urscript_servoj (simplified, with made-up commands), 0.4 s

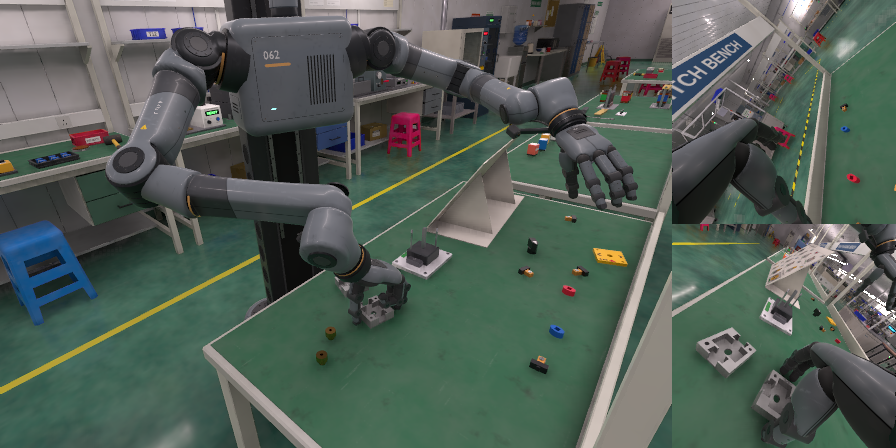R joints 39 40 -55 95 82 -59 -49, 505 -37 699, 0 1 -100, -8 100 1, 70, tips 17 4 124, 27 90 125, 6 90 124, -13 40 67. L joints 4 73 -15 112 54 -33 1, 607 369 873, 38 10 -92, -81 51 -28, 96, tips 17 13 122, 29 -106 123, 6 -107 125, -18 -107 121. Torso joints 584. Base. Camera 970 -330 1163, -81 38 -46, 45 89 -5
right: servoj([0.6779, 0.6980, -0.9686, 1.6622, 1.4333, -1.0306, -0.8603])
right: rq_move(69)
right: set_thumb([0.017, 0.004, 0.124])
right: set_index([0.027, 0.090, 0.125])
right: set_middle([0.006, 0.090, 0.124])
right: set_ring([-0.013, 0.040, 0.067])
left: servoj([0.0779, 1.2688, -0.2613, 1.9624, 0.9355, -0.5832, 0.0106])
left: rq_move(0)
left: set_thumb([0.017, 0.013, 0.122])
left: set_index([0.029, -0.106, 0.123])
left: set_middle([0.006, -0.107, 0.125])
left: set_ring([-0.018, -0.107, 0.121])
set_torso([0.584])
set_base([0.000, 0.000, 0.0000])

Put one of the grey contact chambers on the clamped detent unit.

right: servoj([0.6729, 0.7070, -0.9659, 1.6740, 1.4341, -1.0314, -0.8587])
right: rq_move(71)
right: set_thumb([0.016, 0.004, 0.124])
right: set_middle([0.006, 0.089, 0.125])
left: set_index([0.029, -0.106, 0.124])
